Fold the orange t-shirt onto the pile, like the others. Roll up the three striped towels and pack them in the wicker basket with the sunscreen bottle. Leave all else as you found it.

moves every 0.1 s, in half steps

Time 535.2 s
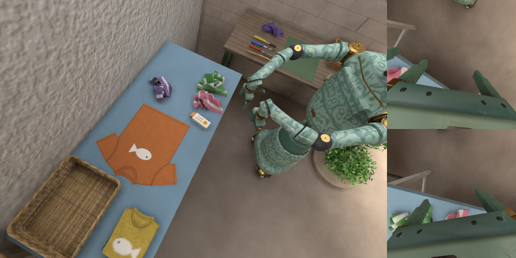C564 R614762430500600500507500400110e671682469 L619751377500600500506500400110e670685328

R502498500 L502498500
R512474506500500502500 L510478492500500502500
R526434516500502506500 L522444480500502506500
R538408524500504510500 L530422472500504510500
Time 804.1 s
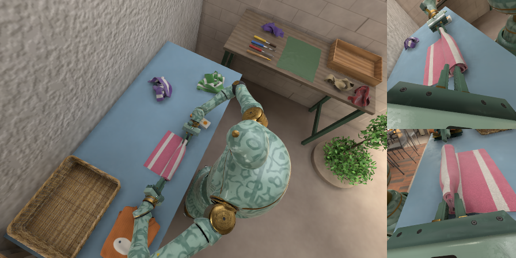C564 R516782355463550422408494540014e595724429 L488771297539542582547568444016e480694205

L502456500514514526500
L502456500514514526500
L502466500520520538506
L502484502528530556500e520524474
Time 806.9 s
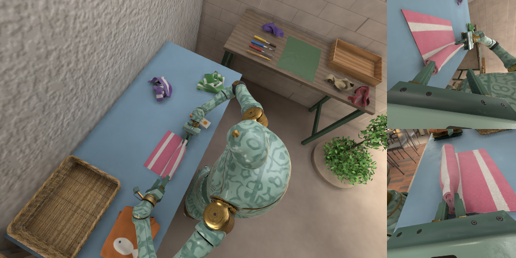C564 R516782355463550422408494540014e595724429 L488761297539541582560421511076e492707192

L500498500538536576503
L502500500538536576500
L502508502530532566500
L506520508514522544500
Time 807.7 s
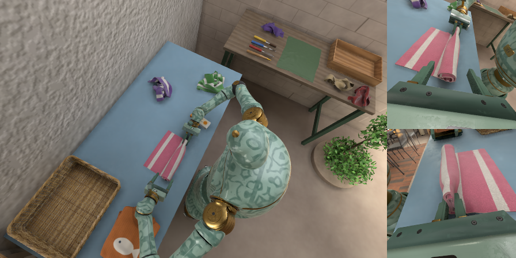C564 R516782354463550422408494540014e595724429 L490769300539547580591496458079e491713195

L508524510502510522500
L504512504
L502502500
hold
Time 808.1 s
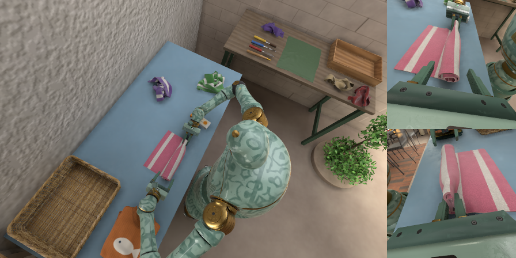C564 R516782355463550422408494540014e595724429 L491773302537550578589505454079e490714196

hold
L502512504
L504526508
L506530510500500502500e492514516
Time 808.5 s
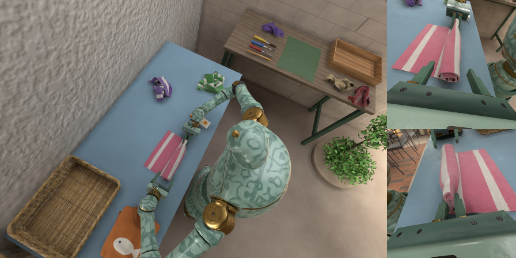C564 R516782355463550422408494540014e595724429 L492775302538550578589505454079e490716198

L506530510e492512514
L506530510
L508528508500502500500
L504516504
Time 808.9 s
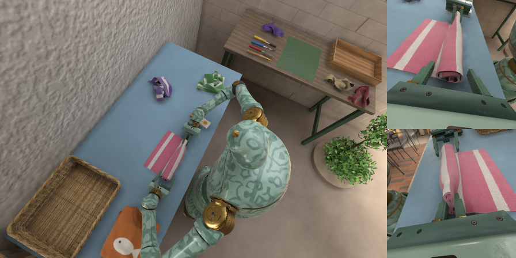C564 R516782355463550422408494540014e595724429 L493782305538550578588506454079e488719201

hold
L500500500
L500500500500500502489
hold
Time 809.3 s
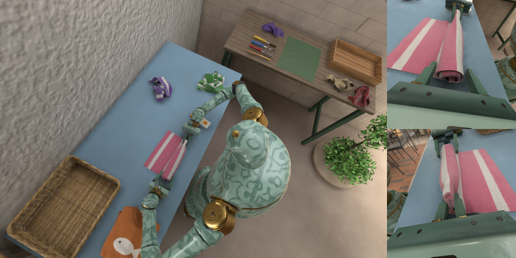C564 R516782355463550422408494540014e595724429 L493783305537550578588507453068e488720201

hold
hold
L500498500500498500489
hold
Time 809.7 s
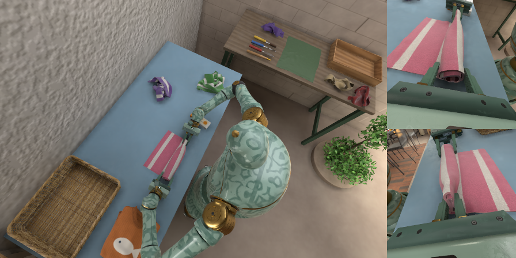C564 R516782355463550422408494540014e595724429 L493783305537550578589506454057e488720201

hold
L502500500
L502500500500502500490
L502500500500502500490
L500498500500500500497
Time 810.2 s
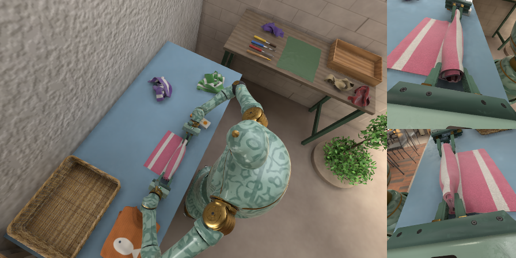C564 R516782355463550422408494540014e595724429 L493783305537550578588507454047e488720201

hold
hold
L500500500
L500500500500500500490
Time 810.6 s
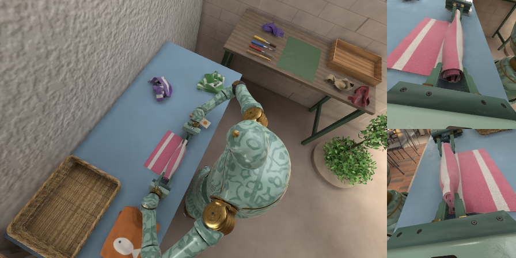C564 R516782355463550422408494540014e595724429 L493783305537550578588506454035e488720201

hold
hold
hold
L500502500500500500490
L502502500500500500490
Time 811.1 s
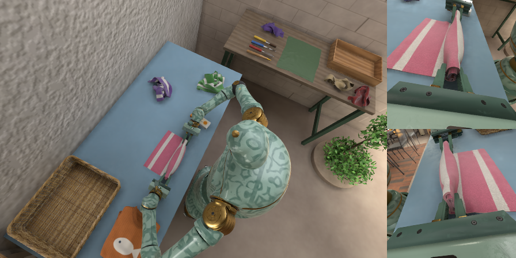C564 R516782355463550422408494540014e595724429 L493782305537550578588506454025e488720201

L500502500500500500496
hold
hold
hold
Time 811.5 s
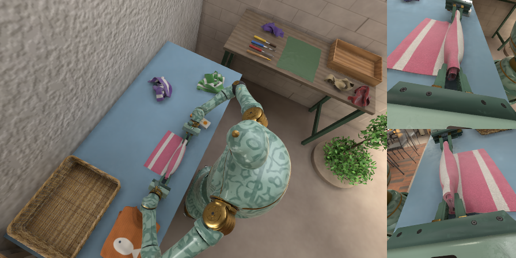C564 R516782355463550422408494540014e595724429 L493783305537550578588506454022e488720201

L500500500500500500490
hold
L500502498498500500494
hold
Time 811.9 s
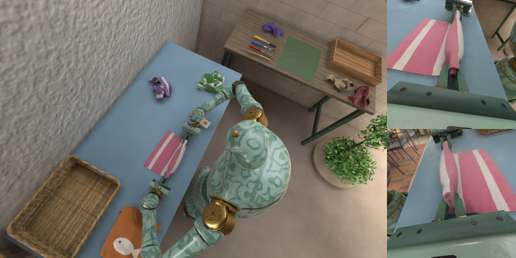C564 R516782355463550422408494540014e595724429 L493782305538550578588506454015e488720201

L500502500500500500492
L500502500500500500492
L500502498500498502493
L500502498500498502493
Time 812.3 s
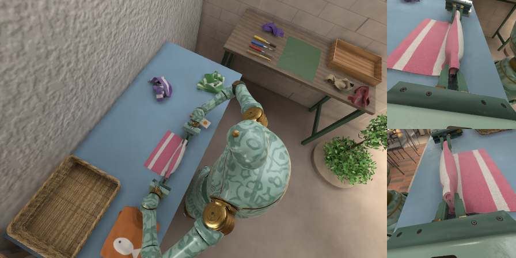C564 R516782355463550422408494540014e595724429 L493783305537549579589507454013e489720201

L500502500498500500493
hold
hold
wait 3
R494482504490502498500 L490480502504496490500
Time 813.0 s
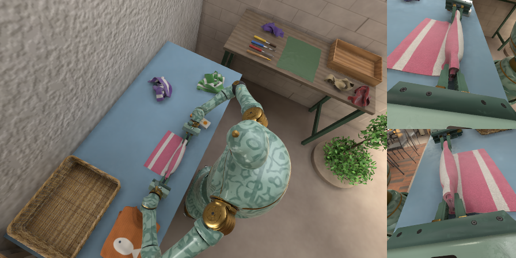C564 R516782355463550422408494540014e595724429 L493782305537550578588506454013e488720201

R486462508480506494500 L482462506506492478500
R482452510476508494500 L480454508506490474500
R482452510476508494500 L480452508508490472500
R478452512474508490500 L476450510508490470500
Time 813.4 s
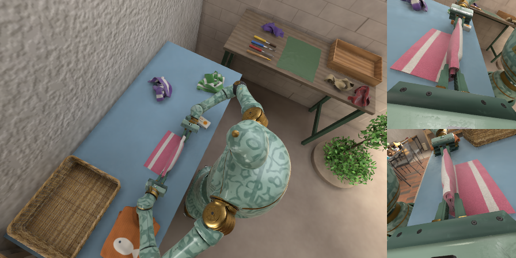C564 R513773356461538416410505544013e597725429 L489773307540539583591492460013e489720200

R470450516472508488500 L468450514508492468500
R466450518470508488500 L464450514508492466500
R466450520470506488500 L464448514508492464500
R468448520470506488500 L466448514508492466500
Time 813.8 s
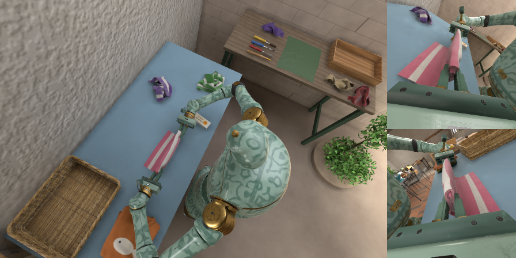C564 R506762360460523411414523545013e594726428 L482762310543523587589472464013e487721203

R470452518470508484500 L466452512504492464500
R482470512470510464500 L478470504490490450500e490490508
R496490508468512444500 L490488498476488436500
R502498506468512436500e498482508 L496498496468486432500
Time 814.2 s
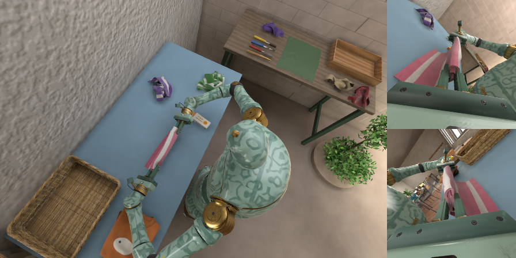C564 R501755362458513410427554542013e592726428 L478755312543514589575439473013e485719205

R502500506468512434500 L498502496466488430500
R502502506470512432500 L498500494466488430500
R502502504470512432500 L498500494466488430500
R502500504468512432500 L498500494464488430500
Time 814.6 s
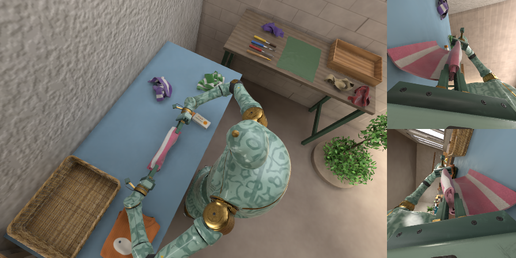C564 R501755362458513410468590529013e590723429 L478756312543513589534406498013e484717205

R504500504468512432500 L496500496464488430500
R504500506468512432500 L496502496464488430500e492480502
R502500506470512432500 L498502494464488430500
R502502506470510432500e492478506 L498500494464488430500
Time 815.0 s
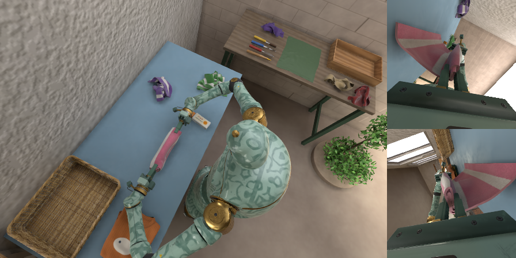C564 R501755362457513411518598506013e589720430 L478755312543514589482405523013e482714207

R504502506468510432500 L496502494464488430500
R502502506468512432500 L496502494464488432500
R502502506470512432500 L498502494464488432500
R504500506470512432500 L498502494464488430500
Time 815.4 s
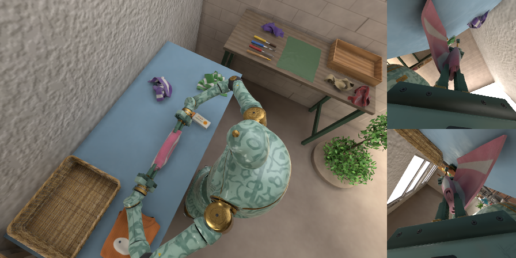C564 R501755362458513410563575481013e587716431 L478755313543513589436435541012e481711208

R504500506470512432500 L496502494464488430500
R502500506470510432500e490476506 L496502494464488432500e490478504
R502502504470510434500 L496502494464490434500
R504502506470510434500 L496502494464490434500
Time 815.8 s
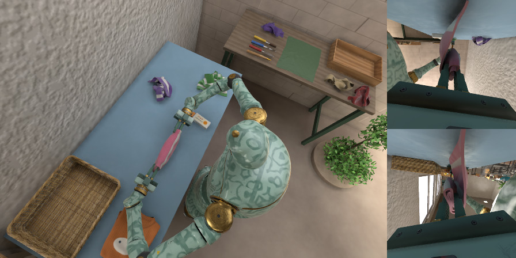C564 R501755362457513411588529463013e585713432 L478756313543513589411487544012e479708209

R504500506470510432500 L498500494466490434500
R504500504470510432500 L500500494466490434500
R502502504470512434500 L498502492464490432500
R502502504470512432500 L498502494464490432500e492476508
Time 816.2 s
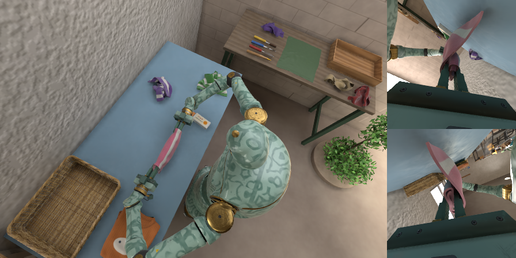C564 R501755362457513411586475455013e583710432 L478755312543513589416543534012e477705211

R504500504470510432500 L498502494466490434500
R504500506470510434500e486474502 L498502494466490434500
R504500504468510434500 L498502496466490432500e498494502
R502502504468510432500 L500500496466490432500e502502496
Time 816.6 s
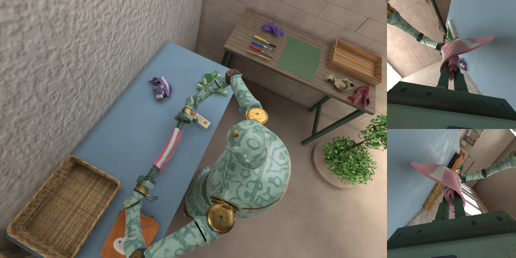C564 R501755362457513411558428462012e580705432 L478756312543513589447584513012e476702213

R502502504470510432500 L500500494466490434500e504502494
R504500504470510432500 L500502494466490434500
R504500502470510434500e494490500 L500502496466490432500e500496500
R504502502468510434500 L498502496466490432500
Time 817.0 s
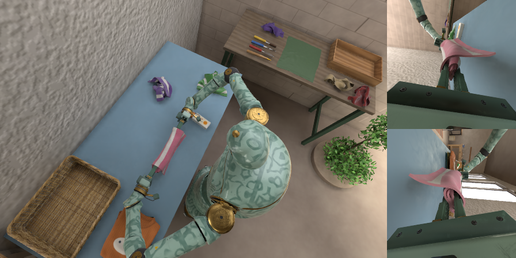C564 R501755362457514411512403479012e577702432 L478756312543513590495599488012e476702212

R502502502470508438500e498498500 L498500496468490438500
R502500502482504460500 L500500496480494462500
L502502496492498486500
hold
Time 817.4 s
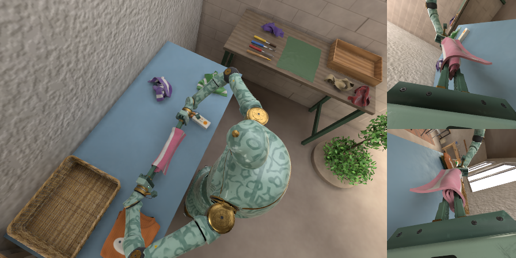C564 R501755362458514410482402493012e577702432 L478756312542514590524594474012e475700213

hold
hold
hold
hold
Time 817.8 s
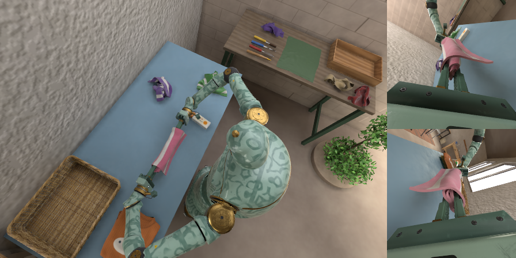C564 R501755362458514410482402493012e577702432 L478756312542514590524594474012e475700213

hold
hold
hold
hold
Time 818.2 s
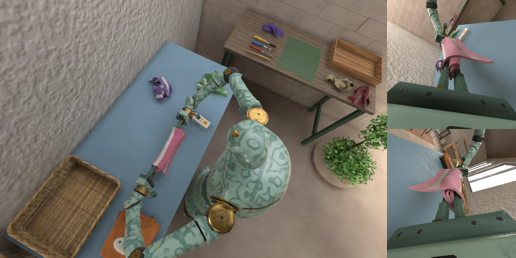C564 R501755362458514410482402493012e577702432 L478756312542514590524594474012e475700213

hold
hold
hold
hold
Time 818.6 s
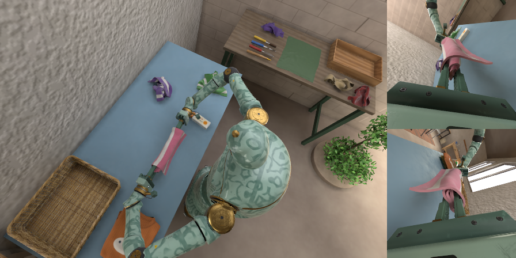C564 R501755362458514410482402493012e577702432 L478756312542514590524594474012e475700213

hold
hold
hold
hold
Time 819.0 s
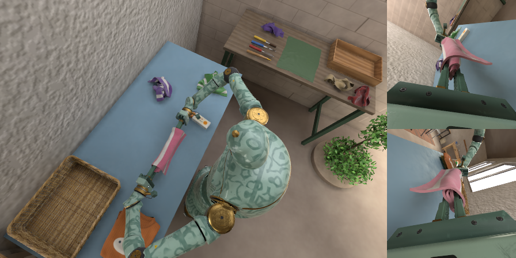C564 R501755362458514410482402493012e577702432 L478756312542514590524594474012e475700213

R502518504498504486500 L498516498492500490500
R500534504496506472500e496508498 L496534498484498484500
R498542504496506468500e492514496 L496542498480496482500
R500540504496504468500e486508494 L498540498478494482500
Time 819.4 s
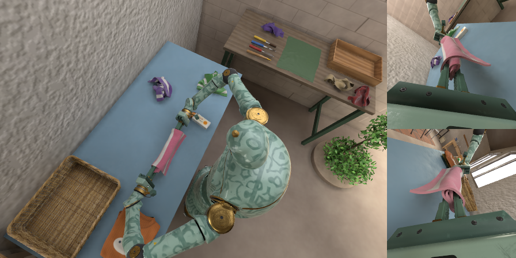C564 R500761362457518411467406497012e575704431 L477761312542517589533588467012e474701216

R500540502496506468500 L498540498478494482500e494508516
R502538502498506468500 L500538498480496482500
R510532498498506470500 L508532494480496484500
R520520494500506474500 L518522490482494486500
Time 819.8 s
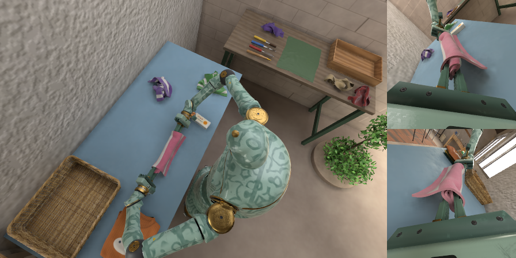C564 R501769362458525413447415501012e572704430 L477769312541525588545578457012e473702219

R526516490500506478500 L524516486482494488500
R526516488500504478500 L524514484482494488500
R526516490500504478500 L522514486482496486500
R524514490502506478500 L522516488482496486500
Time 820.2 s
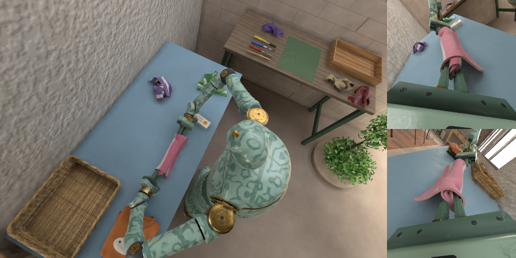C564 R506772360459531414434425504012e573702431 L482773310540531586554567450012e473700218

R524514490502506480500 L522516488484496490500
R522514492502504482500 L520514488486496494500
R520514492504504484500 L520514490486496494500
R520514492504506484500 L518514490486494492500
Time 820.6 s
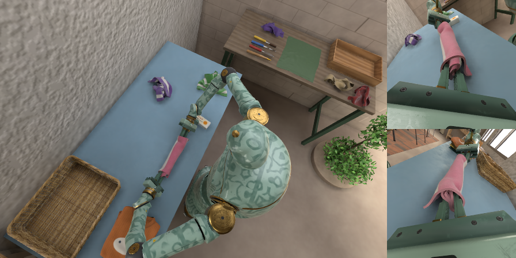C564 R510776358460538417425434505012e573701431 L487776308539538584560559445012e473699217

R520512492502506482500 L520514490486494492500
R518512492502504484500 L518512490486496494500
R512508496502502490500 L510506492
L504502496496500498500
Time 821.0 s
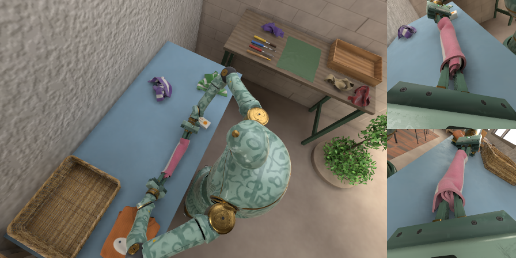C564 R514778356461543418419442507012e573700431 L490778306538543582564552443012e473698217

hold
hold
R500500500500500500510
R500500500500500500507
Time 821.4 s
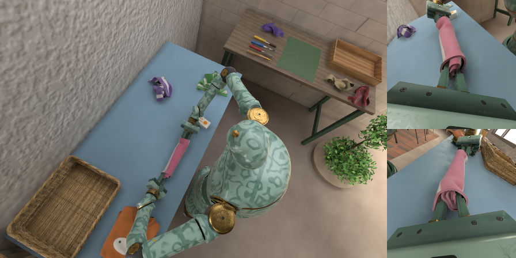C564 R514778356461543418419442507022e573700431 L490779306538543582564551443012e473698217

R502498500
R502498500500500498497
R502498502
R504494508502498502500
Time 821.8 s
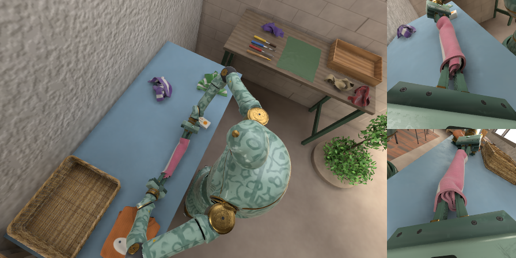C564 R514778356462544418419442507018e572700431 L490778306538543582564551443012e473698217

R506492514504498506500
R508490516502498506500
R510490518502496506500
R510490518504496506500
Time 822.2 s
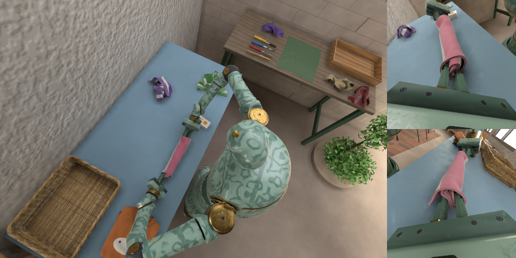C564 R516776360462544419421438504017e575697432 L490778306538543582564551443012e473698217

R510490518504498506500
R508488518502498506500
R508490516502496504503
R506494508
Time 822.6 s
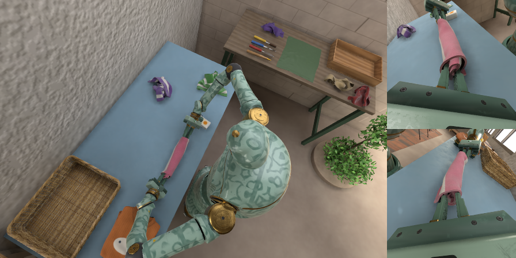C564 R517774363461544419424436501020e578695433 L490779306538543581564551443012e473698217

R502498500500498500497
R500498500
R500498500
hold
hold
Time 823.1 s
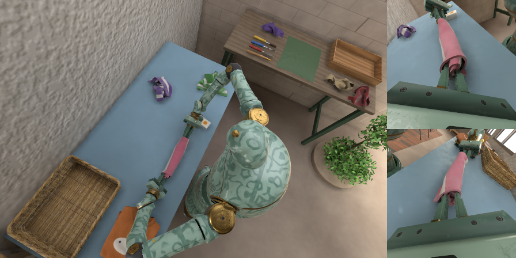C564 R517774364462544419424436501017e578694433 L490778306538543581564551443012e473698217

R502484500504496510503
R502468502506492518504
R502460502508490520500
R502460502508490520500
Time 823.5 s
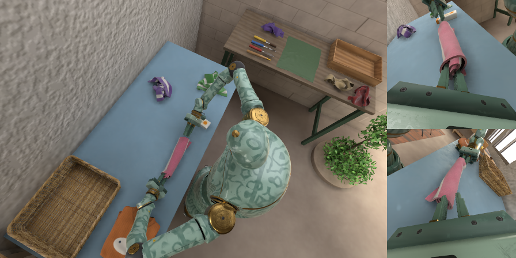C564 R518767364461543419433427493021e581691434 L490778306538543582564551443012e473698217

R502462502508490520500
R502466502510486524506
R502478502518476544500
R500492500528468564505e534530506
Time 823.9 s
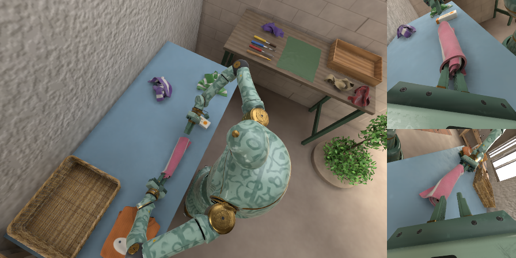C564 R518761365462542418458413475032e586689434 L490779306538543581564551443012e473698217

R500500500534464570500e542544506
R502500500536462572504e536542502
R502498500534462572500
R500500500534464572505
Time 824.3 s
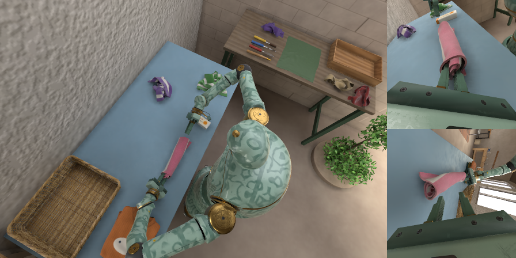C564 R518761365462543418519417448041e593697435 L490778306538543581564551443012e473697217

R500500500534464572500
R500498500534462572505
R500498500534462572500
R502500500534462572504
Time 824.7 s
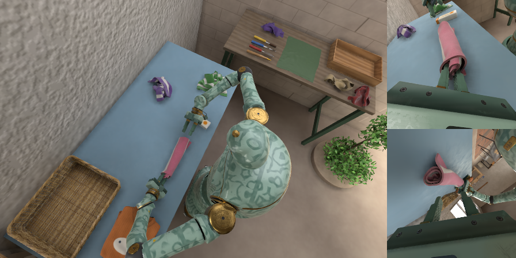C564 R518761365461543418572458445050e596701435 L490778306538543581564551443012e473698217

R502500500536462574500
R500498500534464574505
R500498500534464572500
R500500500534464572505
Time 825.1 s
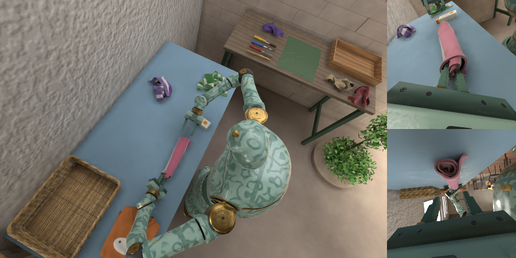C564 R518761365461542418592519466060e599704434 L490778306538543581564551443012e473698217

R500500500536462574500
R502500500536462574504
R502498498536462574500
R500498500536462574504
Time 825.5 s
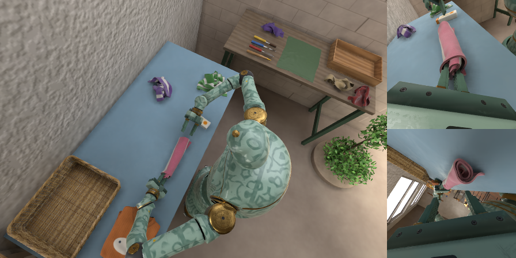C564 R518761365461542418569572504068e601707434 L490778306538543581564551443012e473698217

R500500500536460574500
R500500500534462574505
R500500498534462574500e504506500
R502500500536462576504
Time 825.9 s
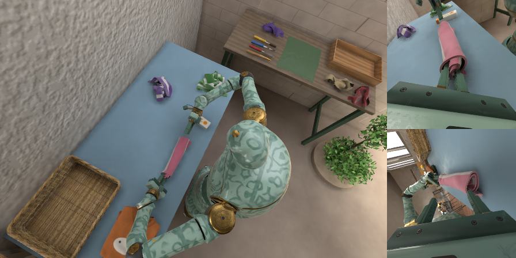C564 R518761365461542418514591540077e602709433 L490779306538544581564551443012e473698217

R500498500536460576500
R502498500536460574505
R502500498536462574500
R500500498534462576504
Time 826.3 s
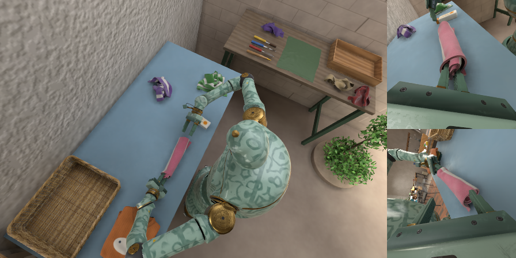C564 R518761365461542418451566557086e603711433 L490778306538543581564551443012e473698217

R500498500534460576500
R500500498536462568500
R498504488534472540500
R494508480530484510500e468484506
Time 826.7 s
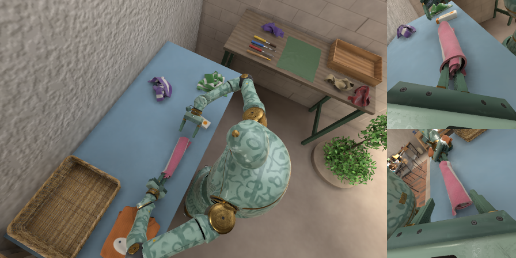C564 R517762363464548420418525552086e602713433 L490778306538544581564551443012e473698217

R492508478530490498500
R492508478532490494500
R494508478532490494500
R494508478532492496500
